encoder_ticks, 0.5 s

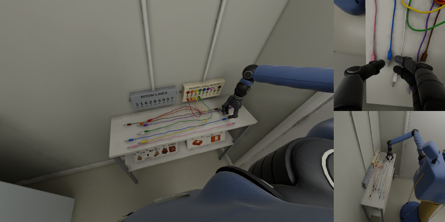R joints 92 87 -113 104 -70 -5 111, 520 -705 59, -1 0 -100, 100 -8 -1, 21, tips 0 -23 177, 15 21 178, -15 21 178. Torso joints 838. Base. Head -22 48. Camera 127 -41 792, 62 -25 -75, -37 -93 -1
3096,3040,767,3233,1247,1993,3311,21,0,-23,177,15,21,178,-15,21,178,838,0,0,2048,1798,2593

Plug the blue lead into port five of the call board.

3077,3029,760,3238,1270,1978,3349,15,0,-20,176,15,18,178,-15,19,178,838,0,0,2048,1798,2593
